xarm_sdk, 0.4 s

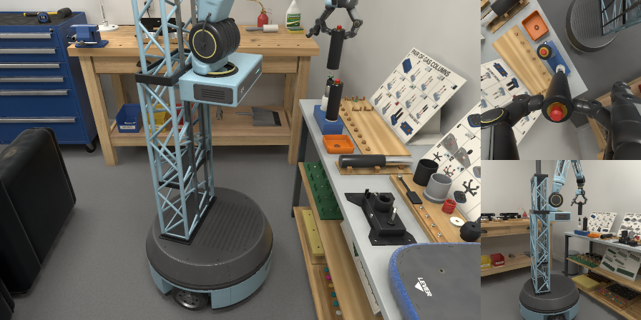R 446 310 1120, 0 0 -100, -96 29 0, 43, tips 0 -39 162, 30 103 174, 0 27 157, -30 95 176. Base. Camera 493 -1124 1450, -24 80 -55, 96 29 1
arm.set_servo_cartesian([446.5, 310.3, 1120.4, -179.9, 0.2, -106.6])
arm.set_gripper_position(238)
arm.move_thumb(0.0, -39.1, 161.5)
arm.move_index(30.3, 102.6, 173.6)
arm.move_middle(0.0, 26.9, 157.1)
arm.move_ring(-30.3, 94.6, 176.1)
base.move(0.0, 0.0, 0.0)

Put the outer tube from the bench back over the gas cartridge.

arm.set_servo_cartesian([444.4, 310.9, 1072.3, -179.8, 0.2, -106.7])
arm.set_gripper_position(157)
arm.move_thumb(0.0, -25.5, 156.2)
arm.move_index(30.3, 108.5, 169.2)
arm.move_middle(0.0, 7.6, 148.1)
arm.move_ring(-30.3, 94.7, 176.0)
